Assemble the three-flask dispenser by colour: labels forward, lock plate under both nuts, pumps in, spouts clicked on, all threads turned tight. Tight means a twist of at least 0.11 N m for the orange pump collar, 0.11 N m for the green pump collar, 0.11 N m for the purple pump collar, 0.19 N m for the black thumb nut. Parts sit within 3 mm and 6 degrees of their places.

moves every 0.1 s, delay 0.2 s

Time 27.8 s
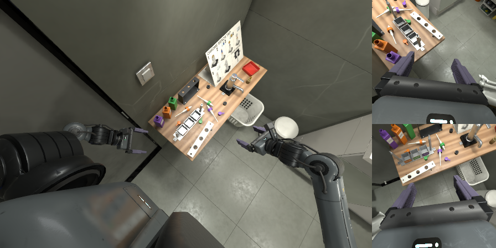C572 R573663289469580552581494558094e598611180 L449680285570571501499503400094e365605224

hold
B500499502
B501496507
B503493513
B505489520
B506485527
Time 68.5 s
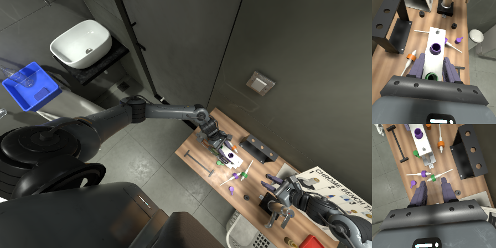C571 R599681238469587539579500562037e611578149 L560698273556566450433500425045e450630306

hold
L500500500500500500500
hold
L500500500500500500516
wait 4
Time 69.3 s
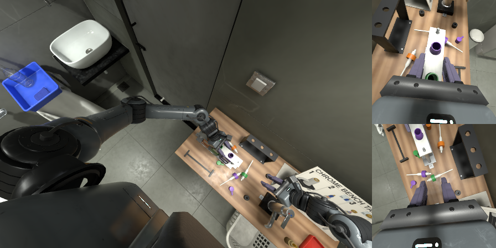C571 R599681238469587539579500562037e611578149 L560699273556566450433500425045e451630306

hold
hold
hold
R499505497498504500507 L498495502e497501500
R498511493495509499500 L495489505e492500503
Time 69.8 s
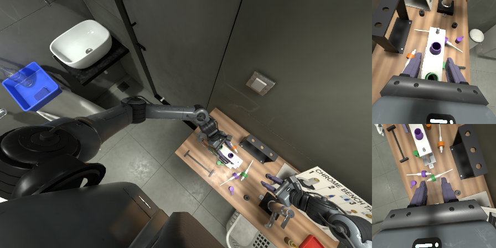C571 R599681238469587539579500562037e611578149 L560699273556566450433500425061e451630306

R495521486491516498500 L488483512500497500500e482496508
R494529480488523498500 L481479521500494500500e471494511
R493536475486528498500 L474481530500491500500e462493510
R493538473484531498500 L470486536500487500500e456493508
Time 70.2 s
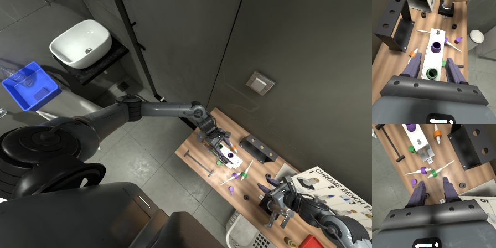C571 R598687234478591535589504546044e611579148 L557693277558566452436500423061e446629308

R492539472483531498500 L468489539500486501500e454491505
R492539471483531497500 L468490540500486500500
R492536472484530497500 L468489540500486500500
R492531475486526498500 L467490539500485500500
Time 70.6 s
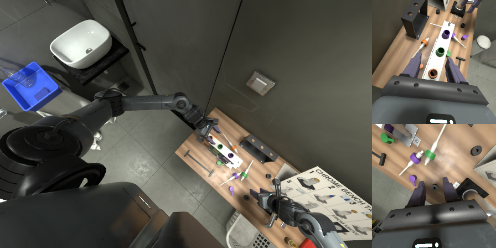C571 R595704221493598519600507501044e611586152 L544687293565567464451500413061e428626311

R495522483490518498500 L468490540500485500500
R497513489494511499500 L468490540500486500500
R499506495497506500500 L468490540500486500500
L468490538500486500500
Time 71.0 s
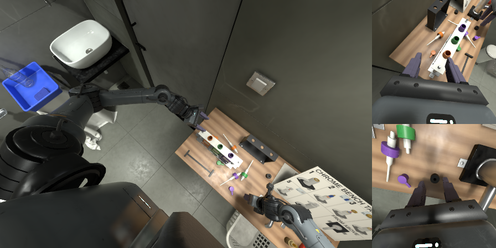C571 R592716212500600502594501466044e609594159 L529682311571567479472500404061e410619312

L470491536500487500500
R500500500 L474492532500489500500
L481494522500492500500
L488497513500495500500
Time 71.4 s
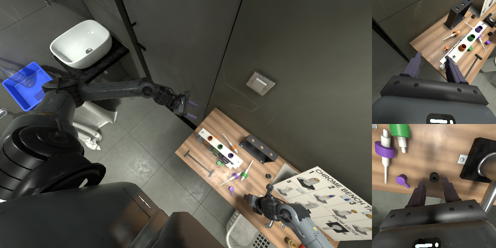C571 R592717211500600500593500463044e609595160 L515678327574567494492500400061e396609312

L495499507
hold
hold
hold
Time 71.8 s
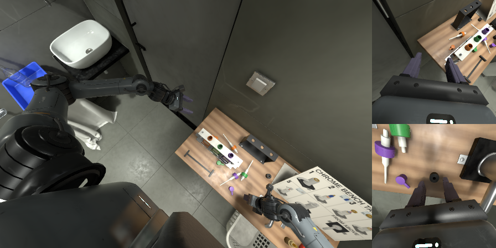C571 R592717211500600500593500463044e609595160 L511677332574567499498500400061e391605312

R500506499
R500513499
R500520499500500499500
R500523500
R499519500
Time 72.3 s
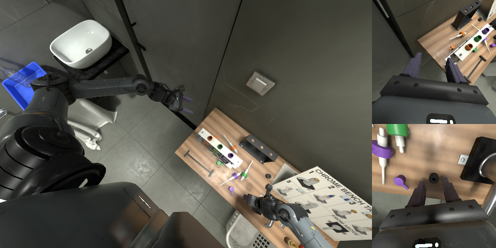C571 R592720211500600500593500463044e609597161 L511677332574567499498500400061e391605312

R500512500
R501506500
hold
hold
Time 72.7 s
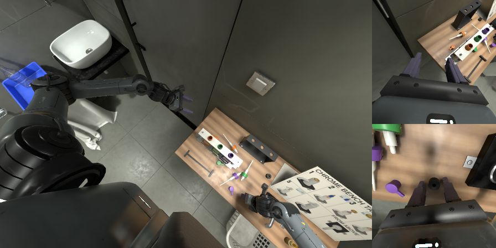C571 R592728211501600500593499463044e607602164 L511677332574567499498500400061e392605312

R500499500500500500478
hold
hold
hold
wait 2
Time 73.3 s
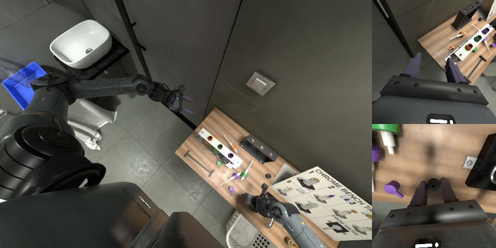C571 R592729211501600500593499463030e607602164 L511677332574567499498500400061e392605312

hold
R500500500500500500495
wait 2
R499494500
R499486502500499500500
R498477510500493500500
R494471520499485500500
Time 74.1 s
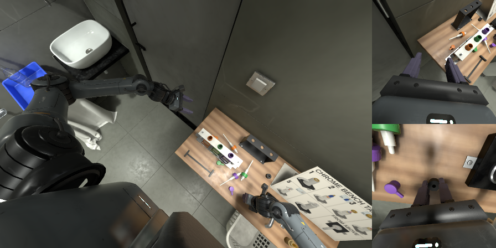C571 R591728211501600500593499463027e607601163 L511677332574567499498500400061e392605312

R490469531499476500500e507487523
R487470538500470501500
R487468540500468501500
R487466537499468500500
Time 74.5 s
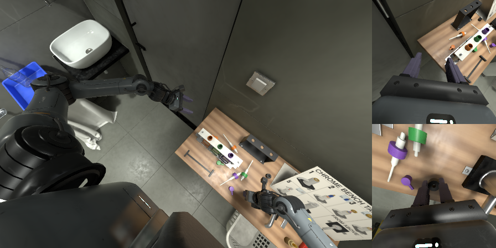C571 R589716219501600500599499484027e610596167 L511677332574567499498500400061e391605312

R488463535499468500500
R489462534500468500500
R489463535500468500500
R488467536500468500500
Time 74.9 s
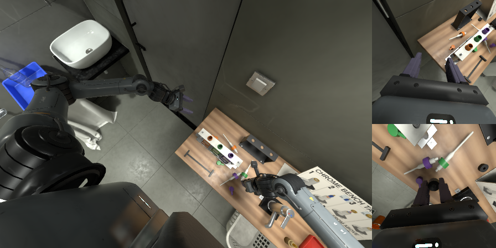C571 R583701236500600500594500533027e611590181 L511677332574567499498500400061e392605312

R488483536500471500500
R489500534499475500500e489496539
R491508526500482500500
R495508517500485500500
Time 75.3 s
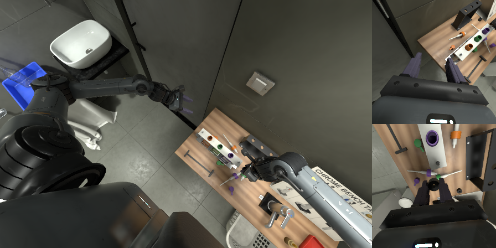C571 R578688251501600500569499573027e610584195 L511677332574567499498500400061e392605312

R498505506500472500500
R499501502500456500500
R500500500500448500500
R500500499500450500500
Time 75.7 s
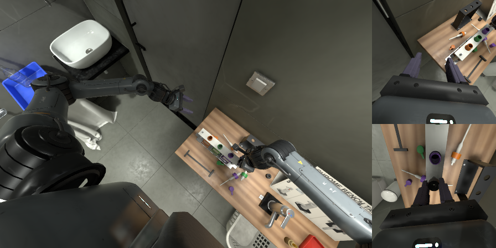C571 R576691259501600500540500592027e607583205 L511677332574567499498500400061e392605312

R500500500500470501500
R500500500500490500500
R500500500500498500500
hold
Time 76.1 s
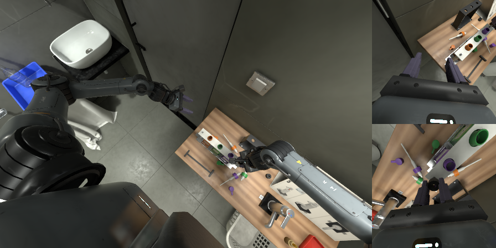C571 R576691259500600500476500597027e606579207 L511677332574567499498500400061e392605312

hold
R501503500
R501506499
R500507499
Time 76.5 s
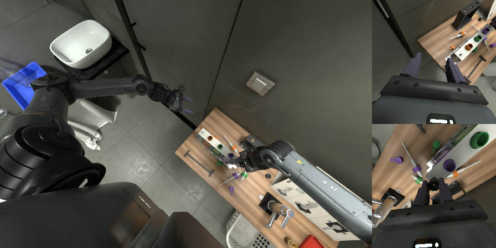C571 R576691259500600500474500597027e606579207 L511677332574567499498500400061e392605312

R500507500
R500507501
R500507500
R500506500
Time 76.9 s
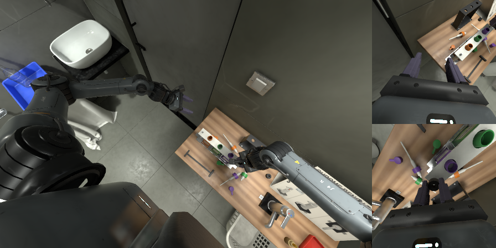C571 R576694259500600500474500597027e606581208 L511677332574567499498500400061e392605312

R500505500
R500504500
R500503500
R499502500
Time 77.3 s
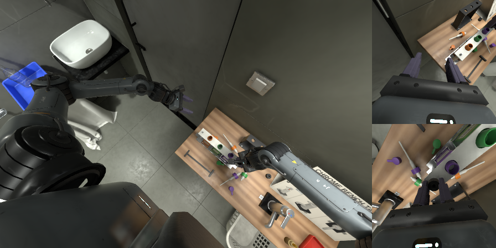C571 R576696259500600500475500597027e605582208 L511677332574567499498500400061e392605312

hold
hold
R499501499499521500500
R499501499499543500500
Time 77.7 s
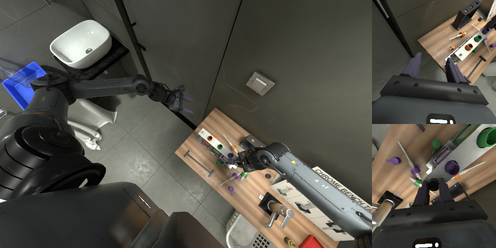C571 R576697259500600500475500597027e605583208 L511677332574567499498500400061e391605312

R499501499499551500500
R499501500500551500500
R499501500500551500500
R499501500500551501500
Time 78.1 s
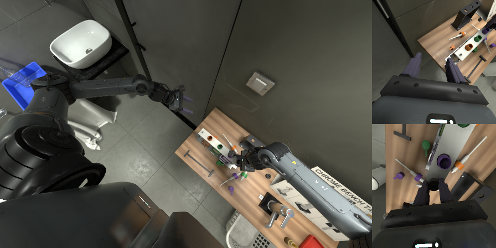C571 R576697259500600500525500597027e605587206 L511677332574567499498500400061e391605312

R499501500500551501500
R500501500500551500500e499510495
R500501500500552500500
R500501500500552500500
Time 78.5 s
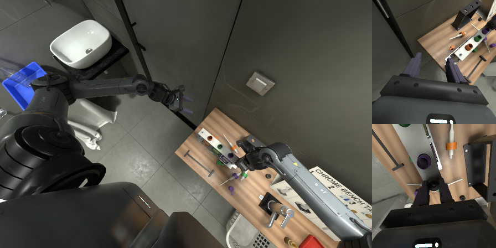C571 R576697259500600500585500553027e605592202 L511677332574567499498500400061e391605312

R500501500500551500500
R500501500500551500500
R500501500500552500500
R500501500500552500500
